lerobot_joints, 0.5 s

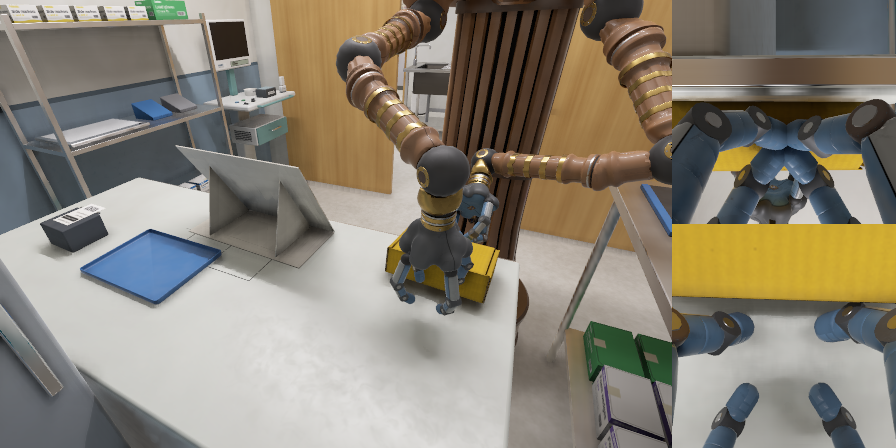R joints 9 82 -106 59 96 -75 6, 773 15 53, -11 0 -99, 71 70 -7, 70, tips 0 -45 179, 45 0 179, 0 44 179, -45 0 179. L joints 32 58 -136 126 -21 -104 65, 530 34 38, 89 0 -46, -33 71 -63, 3, tips 0 14 171, 10 3 170, 1 -9 168, -9 1 168. Torso joints 372. Base. Camera 1330 116 549, -74 -43 -52, -48 87 -4
{"right_j1.pos": 8.8, "right_j2.pos": 82.0, "right_j3.pos": -106.4, "right_j4.pos": 59.5, "right_j5.pos": 96.3, "right_j6.pos": -75.3, "right_j7.pos": 5.5, "right_grip.pos": 36, "right_thumb_x.pos": 0.0, "right_thumb_y.pos": -44.9, "right_thumb_z.pos": 178.9, "right_index_x.pos": 45.2, "right_index_y.pos": 0.1, "right_index_z.pos": 178.9, "right_middle_x.pos": 0.2, "right_middle_y.pos": 44.3, "right_middle_z.pos": 178.5, "right_ring_x.pos": -44.9, "right_ring_y.pos": -0.1, "right_ring_z.pos": 178.5, "left_j1.pos": 32.4, "left_j2.pos": 58.2, "left_j3.pos": -135.6, "left_j4.pos": 125.7, "left_j5.pos": -20.7, "left_j6.pos": -104.4, "left_j7.pos": 65.4, "left_grip.pos": 1, "left_thumb_x.pos": 0.0, "left_thumb_y.pos": 13.6, "left_thumb_z.pos": 171.5, "left_index_x.pos": 10.2, "left_index_y.pos": 3.2, "left_index_z.pos": 170.3, "left_middle_x.pos": 1.0, "left_middle_y.pos": -8.6, "left_middle_z.pos": 167.6, "left_ring_x.pos": -9.0, "left_ring_y.pos": 1.1, "left_ring_z.pos": 168.1, "t1.pos": 371.7, "forward.pos": 0.0, "left.pos": 0.0, "turn_left.pos": 0.0}

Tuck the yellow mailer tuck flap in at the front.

{"right_j1.pos": 8.8, "right_j2.pos": 82.1, "right_j3.pos": -106.5, "right_j4.pos": 59.6, "right_j5.pos": 96.1, "right_j6.pos": -75.3, "right_j7.pos": 5.6, "right_grip.pos": 36, "right_thumb_x.pos": 0.0, "right_thumb_y.pos": -44.9, "right_thumb_z.pos": 178.9, "right_index_x.pos": 45.0, "right_index_y.pos": -0.8, "right_index_z.pos": 179.2, "right_middle_x.pos": 0.2, "right_middle_y.pos": 44.4, "right_middle_z.pos": 178.5, "right_ring_x.pos": -44.8, "right_ring_y.pos": 0.0, "right_ring_z.pos": 178.5, "left_j1.pos": 32.5, "left_j2.pos": 58.3, "left_j3.pos": -135.6, "left_j4.pos": 125.4, "left_j5.pos": -20.5, "left_j6.pos": -103.7, "left_j7.pos": 65.5, "left_grip.pos": 10, "left_thumb_x.pos": 0.0, "left_thumb_y.pos": 25.0, "left_thumb_z.pos": 179.3, "left_index_x.pos": 27.1, "left_index_y.pos": -0.3, "left_index_z.pos": 179.7, "left_middle_x.pos": -0.2, "left_middle_y.pos": -27.3, "left_middle_z.pos": 180.3, "left_ring_x.pos": -25.0, "left_ring_y.pos": 0.3, "left_ring_z.pos": 178.9, "t1.pos": 371.7, "forward.pos": 0.2, "left.pos": 0.0, "turn_left.pos": 0.0}
